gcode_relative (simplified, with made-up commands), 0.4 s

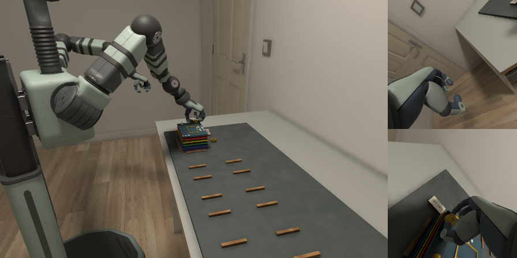R 532 -147 80, 1 1 -100, 87 -50 1, 11, tips 15 23 91, 15 54 92, 6 38 52, -9 36 47. L 501 279 136, 0 0 -100, -99 17 -1, 15, tips 14 -20 91, 14 -59 92, 5 -36 62, -8 -34 55. Base. Camera -69 -931 469, 55 74 -39, 79 -61 -2

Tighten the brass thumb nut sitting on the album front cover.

T1 G91 G1 X0.0 Y0.0 Z0.0 A0.0 B0.0 C0.0 S17.1
T1 M100 (thumb) -2.1 -8.5 1.1
T1 M100 (index) -1.0 8.3 1.2
